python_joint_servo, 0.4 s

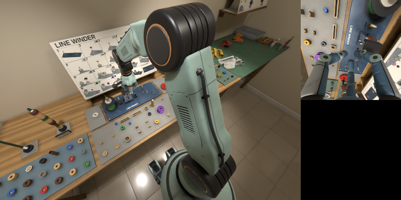R joints -4 21 96 -2 54 21, 492 34 151, 0 -1 -100, 96 -28 1, 19, tips 0 -18 147, 15 9 146, -15 9 146. Torso joints 246. Base. Camera 37 171 669, 50 -32 -80, -53 -85 0
arm.servo_j([-0.074, 0.374, 1.667, -0.028, 0.936, 0.373])
arm.gripper.move(0.019)
arm.move_thumb(0.000, -0.018, 0.147)
arm.move_index(0.015, 0.009, 0.146)
arm.move_middle(-0.015, 0.009, 0.146)
torso.move(0.246)
base.move(0.000, 0.000, 0.000)

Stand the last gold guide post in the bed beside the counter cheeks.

arm.servo_j([0.037, 0.303, 1.833, -0.002, 0.843, -0.625])
arm.gripper.move(0.020)
arm.move_thumb(0.000, -0.018, 0.146)
arm.move_index(0.015, 0.008, 0.146)
arm.move_middle(-0.015, 0.009, 0.147)
